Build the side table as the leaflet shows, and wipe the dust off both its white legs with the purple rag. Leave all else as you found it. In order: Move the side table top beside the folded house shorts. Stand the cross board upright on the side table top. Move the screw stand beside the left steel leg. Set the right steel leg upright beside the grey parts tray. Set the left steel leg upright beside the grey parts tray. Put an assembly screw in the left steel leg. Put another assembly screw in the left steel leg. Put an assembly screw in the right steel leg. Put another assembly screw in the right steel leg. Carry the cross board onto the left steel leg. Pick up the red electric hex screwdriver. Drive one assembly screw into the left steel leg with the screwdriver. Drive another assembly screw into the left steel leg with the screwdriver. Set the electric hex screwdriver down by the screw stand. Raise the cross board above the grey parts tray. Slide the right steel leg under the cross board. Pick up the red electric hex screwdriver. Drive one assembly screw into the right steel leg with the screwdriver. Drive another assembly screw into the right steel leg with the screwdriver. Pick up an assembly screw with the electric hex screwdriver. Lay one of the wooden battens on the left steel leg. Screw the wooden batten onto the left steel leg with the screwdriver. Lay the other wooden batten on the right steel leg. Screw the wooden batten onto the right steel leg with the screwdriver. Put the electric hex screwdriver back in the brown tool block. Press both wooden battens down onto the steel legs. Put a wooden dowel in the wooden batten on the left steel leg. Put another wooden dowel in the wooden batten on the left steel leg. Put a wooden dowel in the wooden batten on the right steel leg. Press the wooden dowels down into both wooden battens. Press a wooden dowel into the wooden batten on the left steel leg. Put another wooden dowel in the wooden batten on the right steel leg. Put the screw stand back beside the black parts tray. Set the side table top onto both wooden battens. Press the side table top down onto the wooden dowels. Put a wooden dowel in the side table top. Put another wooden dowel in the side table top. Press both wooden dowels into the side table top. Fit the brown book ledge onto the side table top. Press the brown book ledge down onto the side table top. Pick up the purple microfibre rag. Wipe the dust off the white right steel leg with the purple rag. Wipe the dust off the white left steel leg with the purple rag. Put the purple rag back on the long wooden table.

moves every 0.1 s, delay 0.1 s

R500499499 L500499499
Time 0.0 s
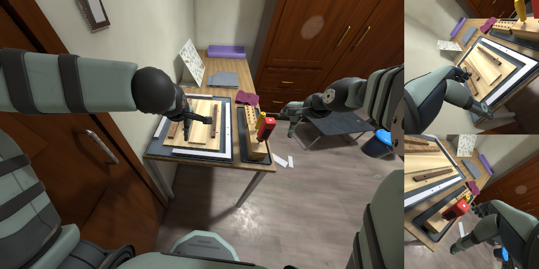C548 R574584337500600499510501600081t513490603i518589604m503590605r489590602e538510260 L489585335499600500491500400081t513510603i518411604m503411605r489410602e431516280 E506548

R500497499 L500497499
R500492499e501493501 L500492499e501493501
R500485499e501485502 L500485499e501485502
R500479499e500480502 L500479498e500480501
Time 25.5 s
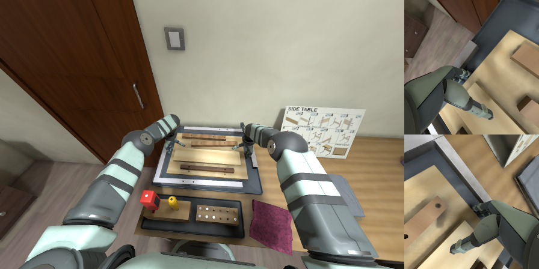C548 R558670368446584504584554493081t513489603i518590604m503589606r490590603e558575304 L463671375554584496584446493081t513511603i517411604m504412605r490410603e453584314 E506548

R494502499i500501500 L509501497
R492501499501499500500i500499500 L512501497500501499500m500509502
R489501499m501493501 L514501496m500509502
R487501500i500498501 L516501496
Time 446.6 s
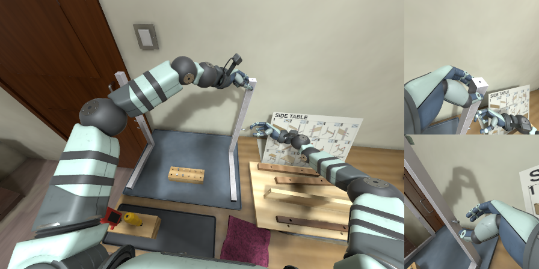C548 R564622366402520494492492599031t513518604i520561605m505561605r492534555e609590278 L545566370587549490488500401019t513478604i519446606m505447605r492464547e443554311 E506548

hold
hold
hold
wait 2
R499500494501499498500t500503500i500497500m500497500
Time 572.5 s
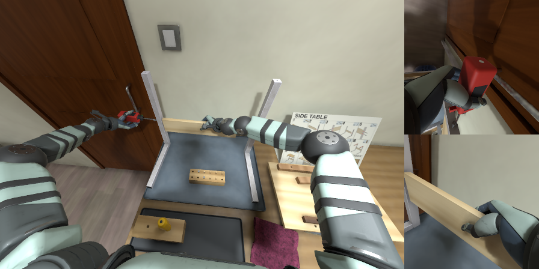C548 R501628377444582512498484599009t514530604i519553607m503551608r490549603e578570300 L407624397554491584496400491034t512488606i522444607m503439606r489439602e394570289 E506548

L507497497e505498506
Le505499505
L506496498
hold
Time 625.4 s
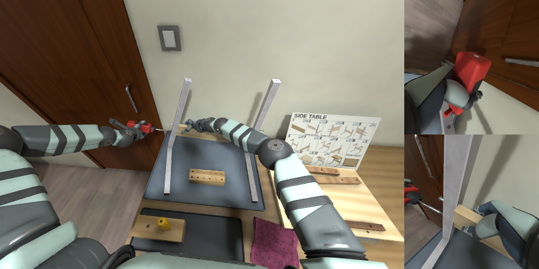C548 R474635378427567487488506599011t511528604i518549605m500553606r489553602e554582304 L425626382527503596535406493010t516474601i518449604m503454601r490445601e398552288 E506548

hold
Rm502479489
Rm498478487
hold
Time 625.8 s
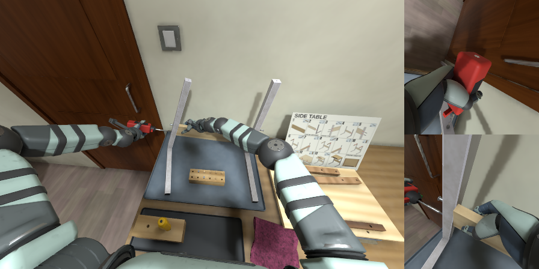C548 R474635378427567487488507599010t512528604i519549605m507552605r489554602e554582304 L425625382527503596535407493010t515474601i518449604m503454601r490445601e398552288 E506548

hold
Rm501479488r501493498
R500501496495498499500 L500497499
R500501496494497499500m501479489 L497496499
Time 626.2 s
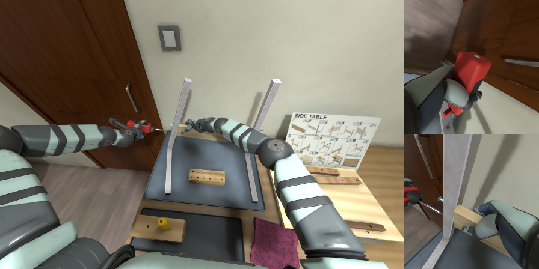C548 R474635378427567487488507599011t511528604i518549605m502553605r489554602e554582304 L425625382527503596535406493010t515474601i518449604m503454601r490445601e398552288 E506548

R500501496493497499500m502480489 L493495498t506462478i498532485m500503499r500505499
R501501497492497499500 L489493497
R503501497492497499500t514547464i497473485m500478488 L486492497
R506500498493498499500m499478488 L484491497
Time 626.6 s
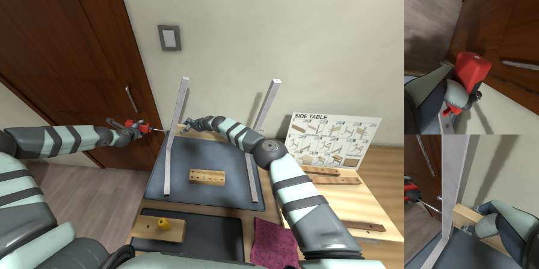C548 R472635378428566481485512598010t514528604i519550605m506552605r490554602e550582304 L422624381527502596535407492011t514474601i518448604m503453601r490445601e397552286 E506548

R507500498494498499500 L487492496
R504500497494498500500 L493490497
R503500497494499500500m501480489 L498487497
R503500497494499499500 L503484497499500501500
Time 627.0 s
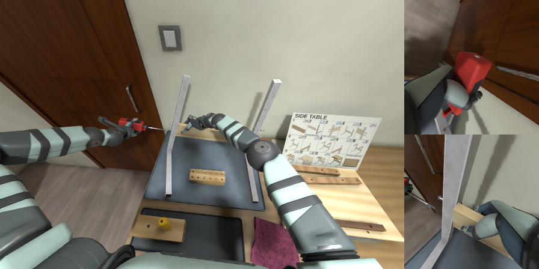C548 R474636379429565475483518597010t514528604i519550605m503552605r489554602e544583303 L417619381528500596534407490011t515474601i518448604m503454601r490445601e393551281 E506548

R503500496494499499500 L504483497499499501500
R503500497494499500500m501479489e471513493 L506482498499498501500
R502498496495499500500 L506482498
R502496495496499500500 L506483498499499501500
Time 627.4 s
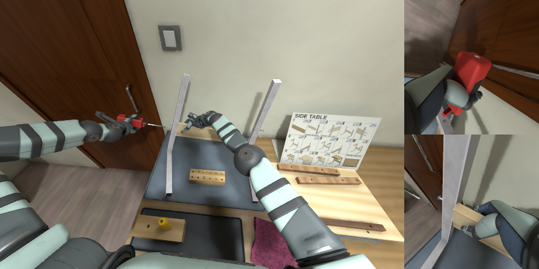C548 R474636380430565471482523596010t514528604i519549605m502553605r489554602e536585301 L419613381527501596536407491011t515474601i518448604m503454601r490445601e394548280 E506548

R501496493496499500500m503481490e499510498 L505486498499499501500
Re505502501 L504489498t507462478i498533484r500505499
R503494492 L503492497
hold
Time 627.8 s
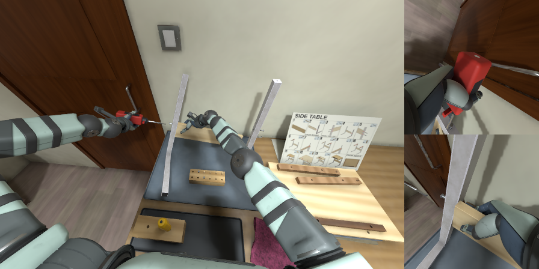C548 R474636378430564468481527594010t515528604i519550605m502551605r489552602e537586301 L420608380525502597536407492011t516474601i518448604m503454601r489446601e395544278 E506548

R503494495499500500500
L500499498499499500500
R502496495
Ri497472484m502482490 L501498498
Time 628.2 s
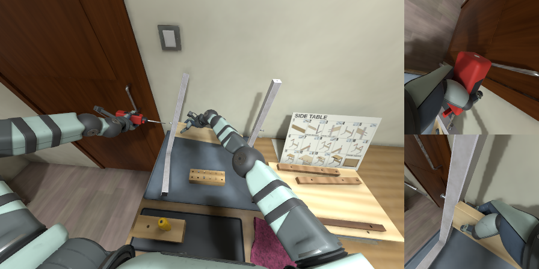C548 R474636379430564467481527594010t515528604i519550605m502551605r489552602e535587300 L420609380525503597536407493011t516474601i518449604m503454601r489446601e395544279 E506548

hold
hold
Rt510547465m501480489
hold
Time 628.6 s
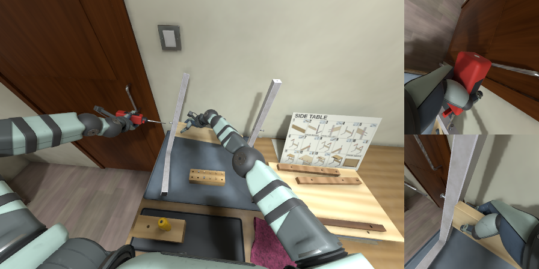C548 R474636379430564467481527594010t515528605i519550605m504551605r489552601e535587300 L420608380525503597536407493011t516474601i518449604m503454601r489446601e395544279 E506548

hold
Rm502482490
hold
L502497497
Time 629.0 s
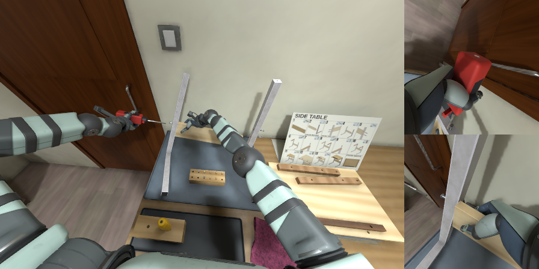C548 R474636379430564467481527594010t515528605i519550605m503551605r489552601e535587300 L420608380525503597536407493011t516474601i518449604m503454601r489446601e395544279 E506548

Rm501481489 Lt507462478i498533484
hold
hold
hold
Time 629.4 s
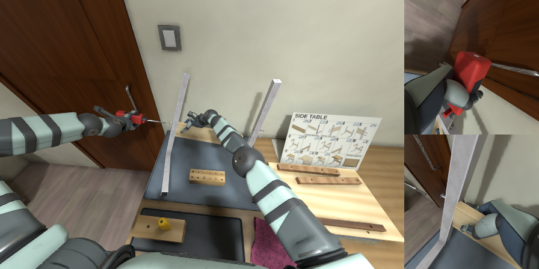C548 R474636379430564467481527594010t515528605i519550605m503551605r489552601e535587300 L420608380525503597536407493011t517474601i518448604m503454601r489446601e395544279 E506548

hold
hold
hold
hold
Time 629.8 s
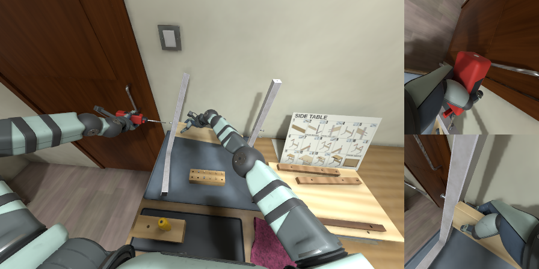C548 R474636379430564467481527594010t515528605i519550605m503551605r489552601e535587300 L420608380525503597536407493011t517474601i518448604m503454601r489446601e395544279 E506548

hold
hold
hold
hold
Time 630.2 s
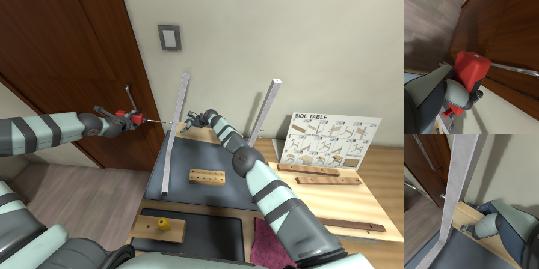C548 R474636379430564467481527594010t515528605i519550605m503551605r489552601e535587300 L420608380525503597536407493011t517474601i518448604m503454601r489446601e395544279 E506548

R503495495e494508496
R503493495500500500500t509547466e501499501
R502492494501500500500e514484506
R504491495503501500500e519475508
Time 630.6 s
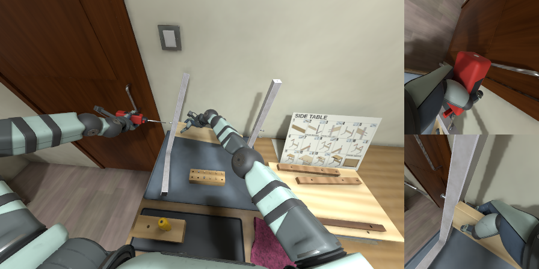C548 R474635379430564468481526595010t515528605i518550605m503551605r489552601e538585301 L420608380525503597536407493011t517474601i518448604m503454601r489446601e395544279 E506548

R504495493504501501500e517479506
R503494494505501501500e513486503
R503495495505501500500e509492502 Le502500503
R503496496505501500500e508495501
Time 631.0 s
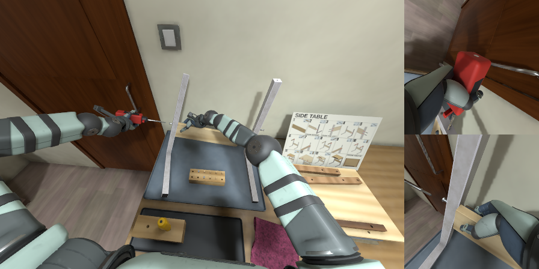C548 R474633378429566475482518597009t517528605i518550605m503550605r489551601e545576303 L420608380525503597536407493011t517474601i518448604m503454601r489446601e395544279 E506548

R503498495505501501500e506496501 Le502499504
R503498496505501501500
R503497496505501500500 L501498498
R503498496505501500500t505546466r501497500
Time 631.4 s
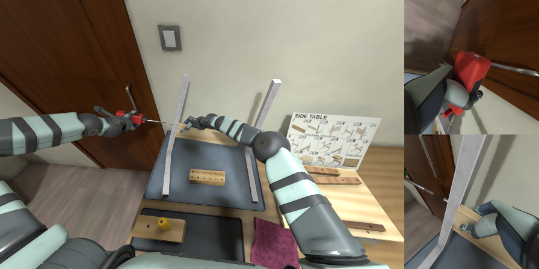C548 R475633378428567481483510598009t517528605i518550605m503550604r490551601e548573304 L420608380525503597536407493011t517474601i518448604m503454601r489446601e395544279 E506548

R503498496505501501500
R503498497505501501500
R503499497506502500500i498471483r500496499
R503499497506502500500
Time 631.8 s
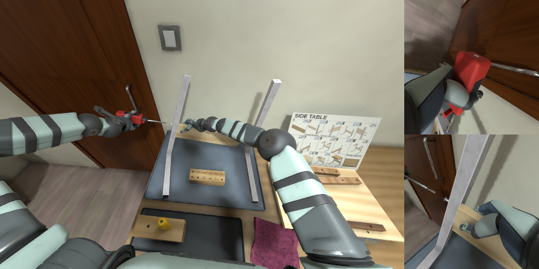C548 R475633377428568488485501599009t518529604i518550605m503550604r490550602e550571304 L420608380525503597536407493011t517474601i518448604m503454601r489446601e395544279 E506548

R502500497505501501500
R502500497505501501500t503546467r500496499
R503501497505501500500
R503502498505502500500
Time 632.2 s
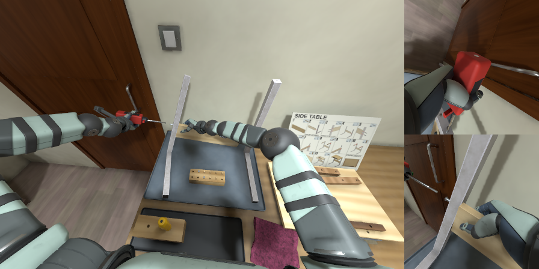C548 R475634377427568494486493599008t518529604i517551605m503550605r490549602e552571304 L420608380525503597536407493011t517474601i518448604m503454601r489446601e395544279 E506548

R502503498i498470482r501495498
R502504498501501500500t501544468i498469482
hold
R502504498
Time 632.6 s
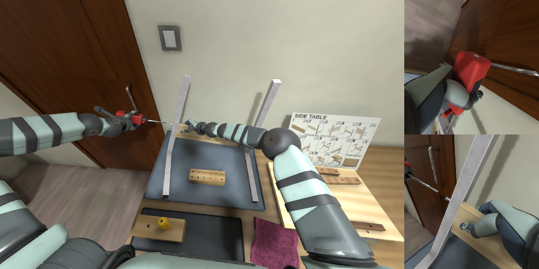C548 R475634377426567497487489599008t519530604i518551606m503550605r490549602e552571304 L420608380525503597536407493011t517474601i518448604m503454601r489446601e395544280 E506548

hold
hold
Rt499544468
hold
